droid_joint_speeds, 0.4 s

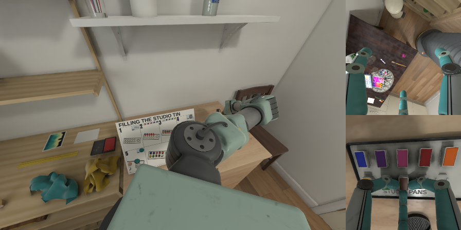R joints 100 133 -136 62 -84 57 -88, -122 -730 9, 11 -3 -99, -99 9 -11, 16, tips 0 -18 132, 15 11 132, -10 5 130. L joints -11 141 10 101 -68 92 -103, 398 393 465, 0 0 -100, 0 -100 0, 142, tips 0 82 147, 71 -41 147, -71 -41 147. Torso joints 441. Base. Head -74 42. Camera 44 -78 683, 20 -72 -67, -96 -27 0

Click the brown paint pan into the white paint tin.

[-0.20, 0.03, 0.14, 0.16, 0.02, 0.00, 0.07, 0.94, 0.000, -0.007, 0.006, 0.010, 0.006, 0.007, -0.011, 0.005, 0.007, 0.00, -0.01, -0.01, -0.01, 0.00, 0.00, -0.01, 0.00, 0.000, 0.000, 0.000, 0.000, 0.000, 0.000, 0.000, 0.000, 0.000, 0.001, 0.000, 0.000, 0.000, 0.00, 0.00]
